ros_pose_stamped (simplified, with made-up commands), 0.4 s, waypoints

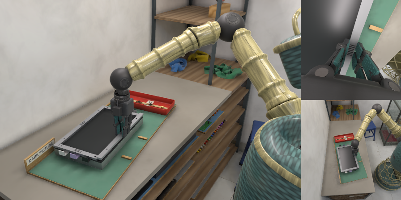R 712 -35 80, 0 1 -100, -98 -22 0, 19. Camera 29 712 741, 52 -72 -46, -80 -59 1
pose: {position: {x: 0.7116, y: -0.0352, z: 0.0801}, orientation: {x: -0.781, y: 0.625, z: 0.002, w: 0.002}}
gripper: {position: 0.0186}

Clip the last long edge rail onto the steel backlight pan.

pose: {position: {x: 0.7111, y: -0.0347, z: 0.0652}, orientation: {x: -0.781, y: 0.625, z: 0.002, w: 0.002}}
gripper: {position: 0.0000}
